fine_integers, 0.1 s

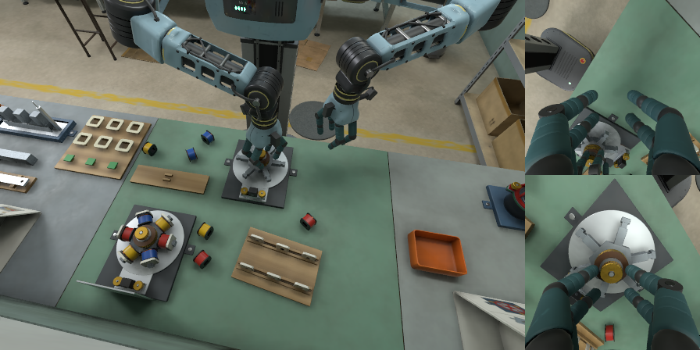R 428 76 76, 2 2 -100, -74 67 0, 34, tips 19 -26 131, 19 25 131, -19 25 131, -19 -25 131. L 355 247 115, 0 0 -100, 82 58 0, 38, tips 19 27 131, 19 -27 131, -19 -27 131, -19 27 131. Base. Camera 839 146 647, -52 -9 -85, -19 98 0
42804,7572,7610,-12615,28550,123,3435,1861,-2562,13133,1857,2493,13138,-1857,2496,13095,-1857,-2488,13103,35471,24663,11503,14434,27880,4,3818,1859,2725,13141,1857,-2714,13057,-1857,-2684,13110,-1857,2683,13138,0,0,0

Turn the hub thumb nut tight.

42798,7860,7645,-14328,28012,-1,1222,1861,-1262,13133,1857,1193,13138,-1857,1296,13095,-1857,-1288,13103,35382,24537,11578,14433,27879,32,3851,1859,2733,13154,1857,-2746,13061,-1857,-2721,13083,-1857,2672,13145,-4,-11,0
